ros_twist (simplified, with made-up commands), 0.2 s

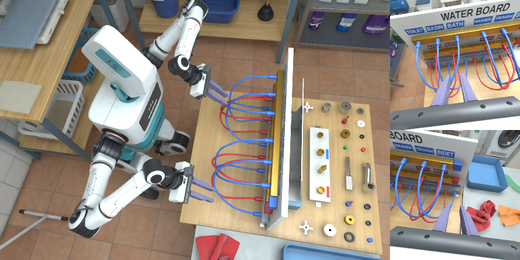R 501 -292 1109, 63 9 -77, 15 -99 0, 28. L 440 102 1108, 64 9 -77, 15 -99 1, 28. Base. Camera 607 -512 2159, -20 38 -90, 95 31 -8

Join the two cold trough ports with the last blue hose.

finished: true
